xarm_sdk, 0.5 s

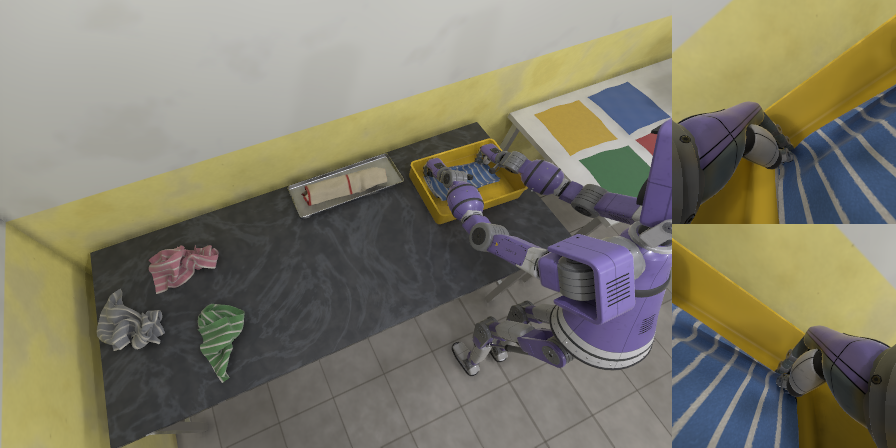R 679 -111 23, 25 -3 -97, 96 -8 25, 0, tips 15 43 123, 22 52 126, 4 51 125, -13 47 121. L 698 120 24, 25 -3 -97, -96 8 -25, 0, tips 17 -42 124, 23 -54 127, 7 -51 126, -13 -47 122. Base. Camera -30 881 1308, 45 -19 -87, -39 -92 0
right.set_servo_cartesian([678.9, -110.8, 23.3, 165.3, 0.3, 85.1])
right.set_gripper_position(0)
right.move_thumb(14.6, 42.5, 122.6)
right.move_index(22.2, 52.4, 126.3)
right.move_middle(4.2, 51.3, 124.8)
right.move_ring(-12.8, 47.2, 121.2)
left.set_servo_cartesian([698.3, 119.7, 24.0, -165.4, -0.4, -94.7])
left.set_gripper_position(0)
left.move_thumb(16.6, -42.5, 124.1)
left.move_index(22.6, -54.2, 126.7)
left.move_middle(7.3, -51.1, 125.6)
left.move_ring(-12.7, -47.3, 121.7)
base.move(0.0, 0.0, 0.0)

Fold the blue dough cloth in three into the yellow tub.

right.set_servo_cartesian([678.9, -111.5, 25.9, 163.9, 0.2, 85.2])
right.set_gripper_position(248)
right.move_thumb(14.9, 23.9, 124.7)
right.move_index(20.9, 70.1, 125.4)
right.move_middle(4.7, 68.3, 125.1)
right.move_ring(-11.9, 63.1, 121.1)
left.set_servo_cartesian([699.7, 120.4, 28.4, -163.6, 0.2, -94.7])
left.set_gripper_position(239)
left.move_thumb(15.2, -24.3, 124.0)
left.move_index(20.8, -68.3, 125.1)
left.move_middle(3.8, -68.4, 125.4)
left.move_ring(-12.8, -65.8, 121.9)
base.move(0.0, 0.1, 0.0)
